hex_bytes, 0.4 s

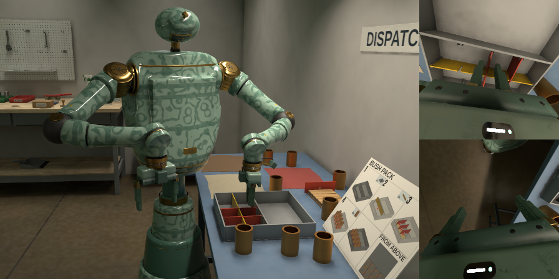R -158 479 1088, 0 100 0, 84 0 54, 110. L 157 551 1281, -1 100 0, 11 0 -99, 24. Base. Camera 634, 0 24 97, 100 -1 0

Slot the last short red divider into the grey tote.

800800800800800800000A4C71761D800800800C77800800800
